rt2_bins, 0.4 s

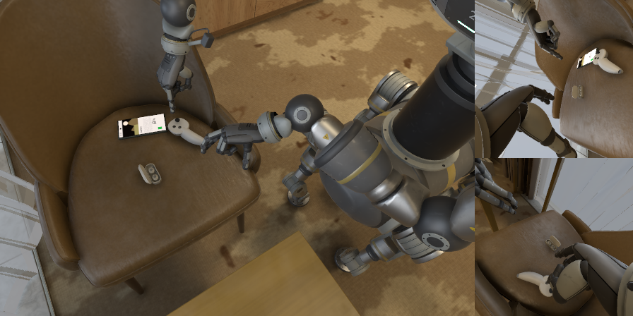R 511 -383 639, -31 11 -94, 93 24 -28, 13, tips 19 39 69, 18 93 103, 5 36 63, -9 34 56, -19 32 50. L 515 -182 630, 49 12 -86, -62 75 -24, 81, tips 13 11 103, 20 -89 104, 5 -89 105, -8 -33 56, -18 -32 51. Camera 691 103 1203, -30 -41 -86, -85 53 4

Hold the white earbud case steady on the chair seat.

0 168 128 116 137 146 141 213 128 128 128 128 128 128 128 128 128 128 128 128 128 128 128 146 92 104 151 104 80 0 128 128 128 128 128 128 128 128 128 128 128 128 128 128 128
